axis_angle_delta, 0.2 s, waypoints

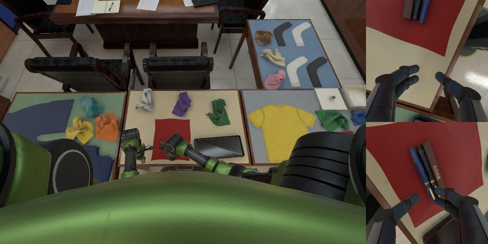R 270 56 838, 33 -3 -94, 90 -29 32, 30, tips 0 -24 145, 12 23 146, -12 23 146. L 242 252 851, 7 1 -100, -97 -21 -8, 31, tips 0 25 145, 12 -23 146, -12 -23 146. Base. Head 0 69. Camera 87 1 1808, 36 0 -93, 0 -100 0

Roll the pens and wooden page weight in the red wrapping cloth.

right position: -0.7 -1.3 0.2; rotation: 0.25 0.30 -0.92 10.1; gripper: 3.0; thumb: 0.0 0.0 0.0; index: 0.0 0.0 0.0; middle: 0.0 0.0 0.0
left position: -0.3 -0.9 -0.1; rotation: -0.10 0.05 0.99 11.1; gripper: 2.7; thumb: 0.0 -0.2 0.0; index: 0.0 0.3 0.0; middle: 0.0 0.3 0.0
